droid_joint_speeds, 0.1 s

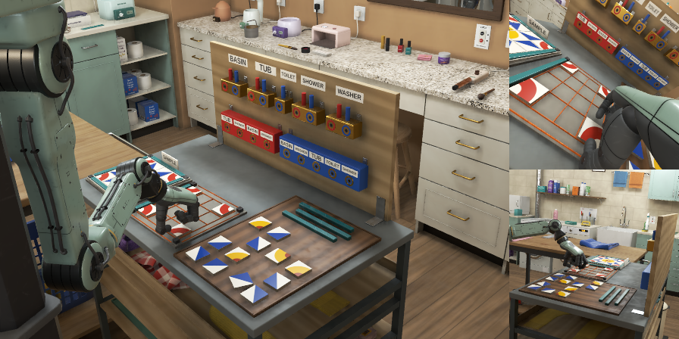R joints -18 -6 107 -22 -70 40, 532 91 24, 3 3 -100, 94 -33 2, 29, tips 22 23 129, 22 89 130, 8 52 88, -13 49 78. Torso joints 767. Base. Camera -563 -786 893, 78 44 -45, 48 -88 -4

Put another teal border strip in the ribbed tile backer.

[0.22, 0.04, 0.13, 0.05, -0.03, -0.23, 0.81, 0.000, 0.035, -0.005, 0.005, -0.033, -0.001, 0.000, 0.000, 0.000, 0.000, 0.000, 0.000, 0.000, 0.000, 0.000, 0.00]
